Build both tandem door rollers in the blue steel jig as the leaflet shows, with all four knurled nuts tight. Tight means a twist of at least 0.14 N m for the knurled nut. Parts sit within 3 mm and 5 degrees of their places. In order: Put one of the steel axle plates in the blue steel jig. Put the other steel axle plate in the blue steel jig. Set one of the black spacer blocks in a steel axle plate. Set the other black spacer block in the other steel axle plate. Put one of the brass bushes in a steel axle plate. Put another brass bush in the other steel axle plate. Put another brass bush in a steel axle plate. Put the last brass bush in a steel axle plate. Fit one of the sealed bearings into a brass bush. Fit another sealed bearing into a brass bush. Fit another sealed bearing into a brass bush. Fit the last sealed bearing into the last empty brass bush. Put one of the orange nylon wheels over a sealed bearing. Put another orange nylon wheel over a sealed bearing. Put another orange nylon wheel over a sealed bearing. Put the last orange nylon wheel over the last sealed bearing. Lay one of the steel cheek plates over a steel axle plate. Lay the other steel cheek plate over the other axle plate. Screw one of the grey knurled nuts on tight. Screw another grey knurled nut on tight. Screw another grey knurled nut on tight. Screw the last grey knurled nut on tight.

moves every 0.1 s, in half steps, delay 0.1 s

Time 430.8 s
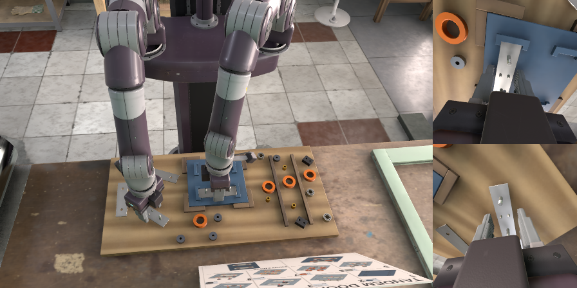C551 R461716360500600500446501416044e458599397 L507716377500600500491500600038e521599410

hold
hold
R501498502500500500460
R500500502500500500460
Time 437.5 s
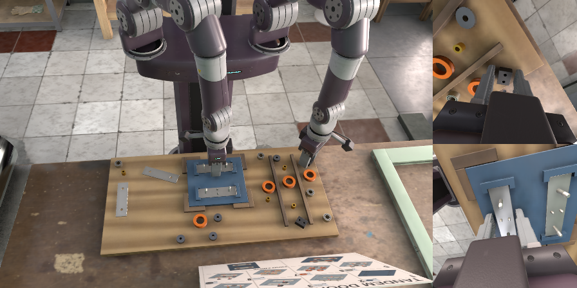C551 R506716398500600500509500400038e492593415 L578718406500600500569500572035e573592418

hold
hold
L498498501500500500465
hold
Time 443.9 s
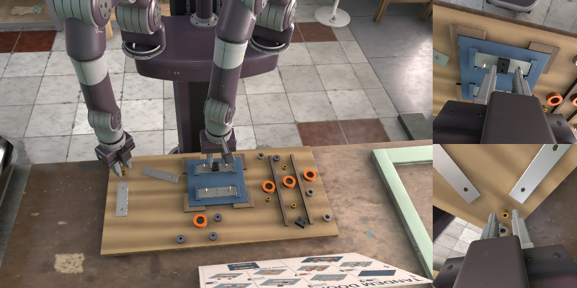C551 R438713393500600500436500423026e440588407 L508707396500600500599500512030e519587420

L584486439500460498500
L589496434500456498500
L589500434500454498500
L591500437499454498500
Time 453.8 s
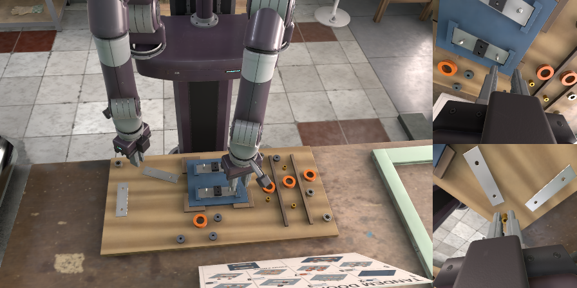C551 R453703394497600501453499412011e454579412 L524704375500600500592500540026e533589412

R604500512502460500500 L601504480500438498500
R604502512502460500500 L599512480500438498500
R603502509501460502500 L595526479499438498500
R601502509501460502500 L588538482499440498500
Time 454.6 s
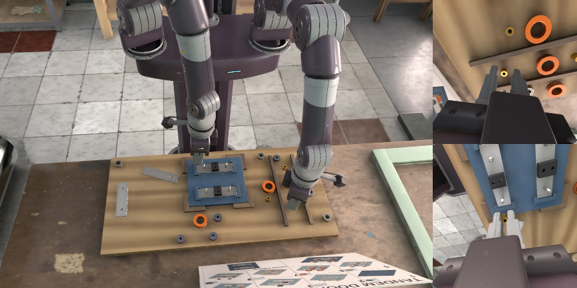C551 R495703396492600499507500400011e485582419 L560713366499600501533499594026e556599406

R508520502
hold
hold
R499500504
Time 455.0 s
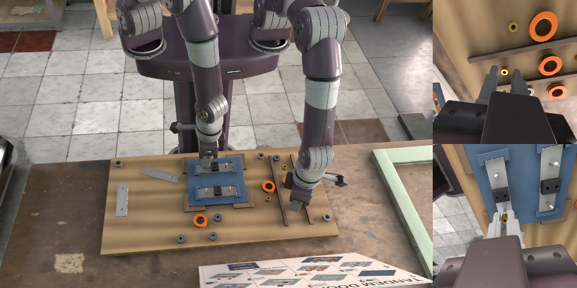C551 R498707397493600499509500400011e488585418 L561714366500600500531500595026e556600406

hold
hold
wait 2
R496498501 L498498501
hold
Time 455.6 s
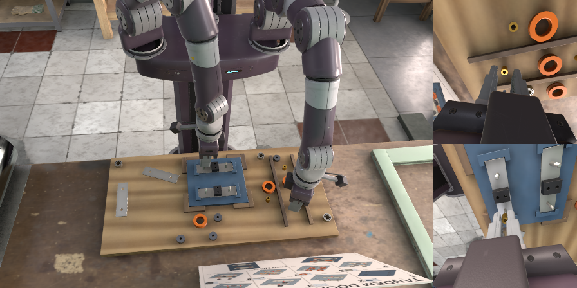C551 R499707397493600499509500400011e488585418 L561714366500600500531500595026e556600406

L498498501
hold
L498498501
hold
R498502501
R498504501
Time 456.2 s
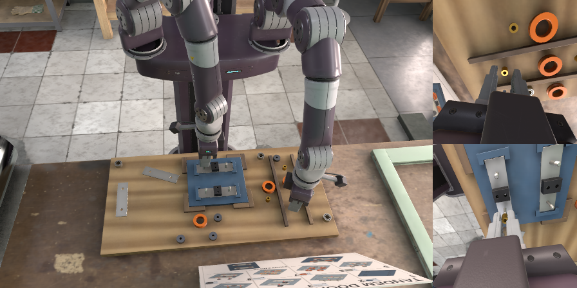C551 R498707397493600499509500400011e488585418 L561714366500600500531500595026e556600406

R500504502
R500504502
R501504502
R501506502
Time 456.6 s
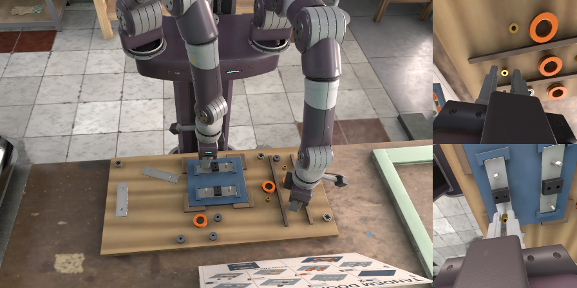C551 R498708397493600499509500400011e488586417 L561714366500600500531500595026e556600406

R501508502
R501510502
R501510502501498496500
R500508502500500492500
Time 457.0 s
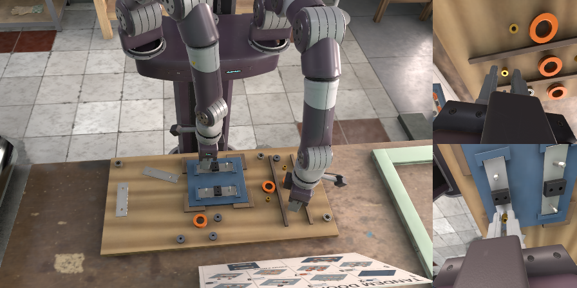C551 R498710397492600499509500400011e489588416 L561714366500600500531500595026e556600406

R500508502500500490500
R498508501500500492500
R498508501499500494500
R498508501
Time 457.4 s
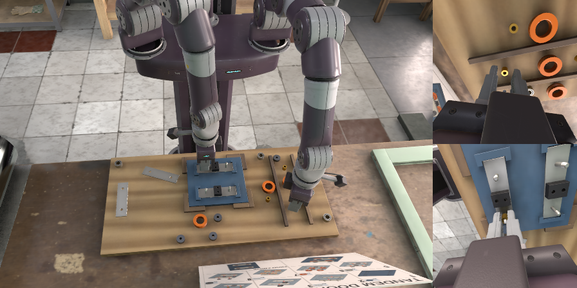C551 R498712397499600500509500400011e487589414 L561714366500600500531500595026e556600406

R498508501
hold
hold
R498504501502500500510 L500512502
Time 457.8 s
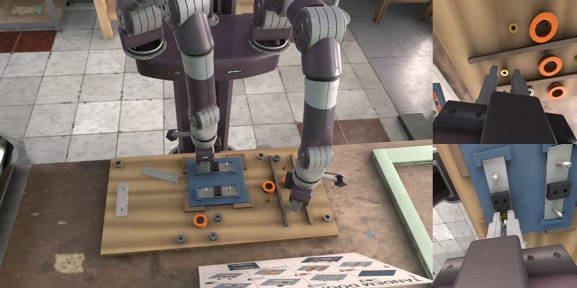C551 R498714397500600499510499400011e487590414 L561714366500600500531500595026e556600406

R498504501502500500509 L500522502
R498502501500500500500 L500518502
hold
hold
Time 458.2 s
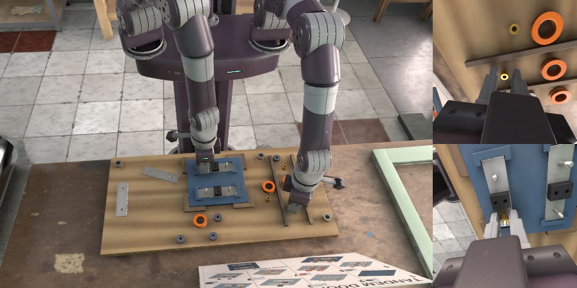C551 R498714397500600500510500400020e487591413 L561718366500600500531500595026e556602405

hold
L498498501
L498500500500500500474
hold
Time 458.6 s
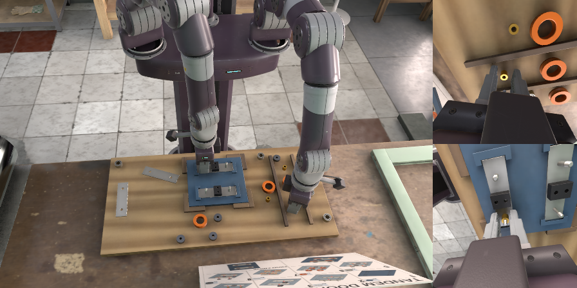C551 R498714397500600500510500400020e487590413 L561718366500600500531500595026e556602405

L500498502
hold
hold
hold
R500478502 L498474501
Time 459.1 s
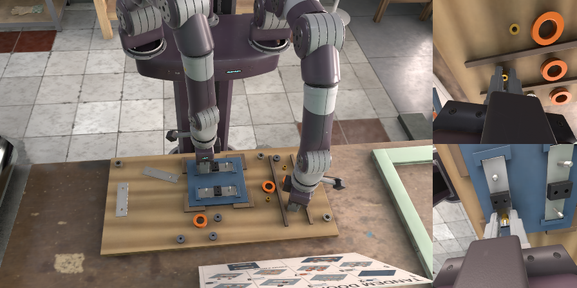C551 R498714397500600500510500400020e487590413 L561718366500600500531500595011e556603405

R494456501500502500500 L493450503
R469450503500512500500 L472434508500496500500
R437458508500524500516 L446434512500490498500
R414474509500534500500 L419456514501486496500
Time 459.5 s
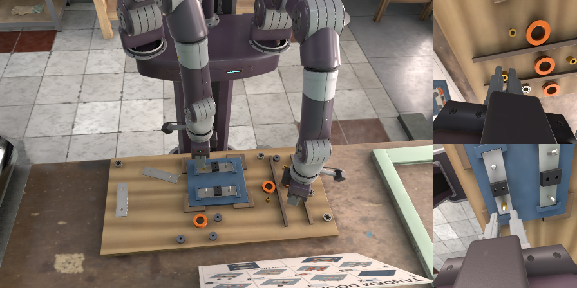C551 R494706397500600500503500400025e483584416 L557707367500600499528500596011e554595407

R402490508500542500500 L400484514500482498500
R398500507500546502500 L394498514499480498500
R398500507500546502500 L394500516499480498500
R397500509500546502500 L393498518500480498500
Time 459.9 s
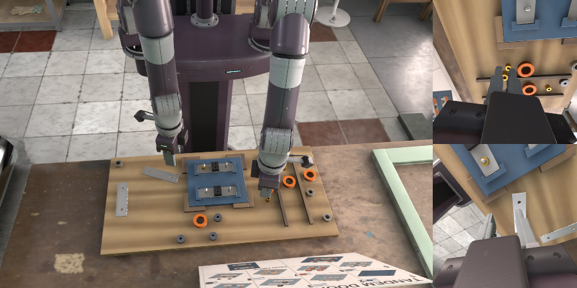C551 R473704398500600500473500404036e470579415 L536704370503600499515500599011e541590410

R397500509500546500500 L395498519500482498500
R399504509502546500500 L395498519500482498500
R400512507501546502500 L395500517500480500500
R404526508500546502500 L406500515500482500500
